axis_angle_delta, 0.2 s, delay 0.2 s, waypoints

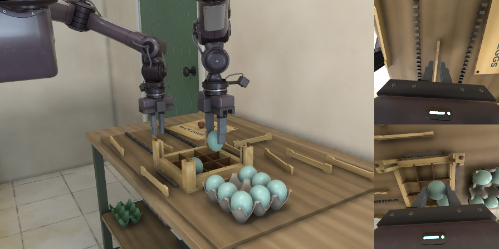R 510 -108 119, 0 0 -100, -4 -100 0, 44. L 487 200 65, 0 0 -100, 100 -6 0, 16. Base. Camera -20 -838 416, 50 82 -28, 85 -52 -3

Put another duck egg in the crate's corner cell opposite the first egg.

right position: 3.1 8.8 -2.9; rotation: -0.63 -0.78 -0.06 0.1; gripper: 3.5
left position: 0.0 -0.1 0.1; rotation: 0.94 0.23 -0.24 0.4
base: 0.0 0.0 0.0
